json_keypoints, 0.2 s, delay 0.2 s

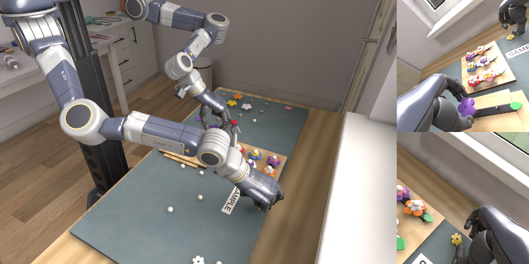R 713 -152 45, -2 17 -98, 98 19 2, 19, tips 17 23 106, 17 71 107, 6 43 74, -10 41 66, -21 39 60. L 490 26 103, 0 0 -100, -95 -30 0, 35, tips 15 -21 124, 24 -71 125, 7 -71 125, -10 -43 58, -21 -41 53. Base. Camera 798 -617 614, -40 69 -60, 88 48 -3
{"right": {"points": [715.2, -172.5, 163.2, 694.2, -155.3, 44.8, 732.4, -148.0, 45.4], "thumb": [16.9, 23.2, 106.3], "index": [16.8, 70.7, 107.2], "middle": [6.4, 43.4, 74.0], "ring": [-10.0, 40.7, 66.3], "little": [-21.4, 39.5, 59.7]}, "left": {"points": [489.2, 25.4, 223.1, 463.5, 17.5, 103.0, 515.7, 33.8, 103.2], "thumb": [14.9, -21.4, 124.3], "index": [23.6, -71.4, 125.2], "middle": [6.6, -70.6, 125.1], "ring": [-9.8, -42.6, 58.4], "little": [-21.2, -40.7, 53.0]}, "base": [0.0, 0.0, 0.000]}

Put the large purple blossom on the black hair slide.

{"right": {"points": [717.3, -170.3, 152.0, 696.2, -153.3, 33.6, 734.1, -146.0, 34.1], "thumb": [16.8, 23.3, 106.3], "index": [17.0, 70.5, 107.6], "middle": [6.5, 43.4, 74.1], "ring": [-10.1, 40.6, 65.8], "little": [-20.8, 39.5, 59.0]}, "left": {"points": [488.2, 21.6, 205.3, 469.6, 18.1, 85.2, 506.9, 30.4, 85.5], "thumb": [15.5, -27.9, 123.4], "index": [23.0, -68.3, 124.6], "middle": [6.6, -67.4, 124.4], "ring": [-10.3, -42.7, 57.8], "little": [-21.3, -40.8, 52.5]}, "base": [0.1, 0.0, 0.000]}
